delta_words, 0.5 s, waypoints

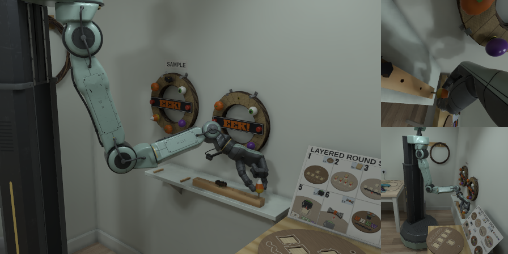R 250 493 1233, 28 73 -62, 92 -1 40, 14, tips 20 33 149, 21 80 150, 8 52 84, -14 49 75. Camera 566, 0 22 98, 100 -1 0

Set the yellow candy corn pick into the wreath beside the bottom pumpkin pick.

R left 28 up 32 away 16 tipaway 13 cw 4 tipright 4 close 14t501510498i501490498m500500493r500501495
